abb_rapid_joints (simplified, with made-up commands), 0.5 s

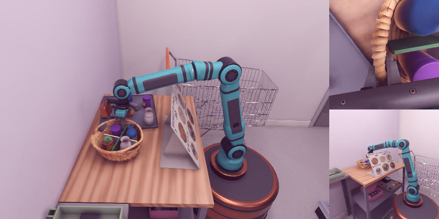R joints -35 11 91 6 76 18, 633 430 914, -3 9 -100, -28 95 10, 11. Base. Camera 50 1181 1692, 34 -74 -58, -90 -43 3
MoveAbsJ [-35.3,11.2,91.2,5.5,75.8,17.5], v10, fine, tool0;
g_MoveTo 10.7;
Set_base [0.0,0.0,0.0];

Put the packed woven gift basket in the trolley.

MoveAbsJ [-34.7,10.6,79.6,6.8,87.6,18.4], v300, fine, tool0;
g_MoveTo 6.0;
Set_base [0.0,-0.1,0.0];
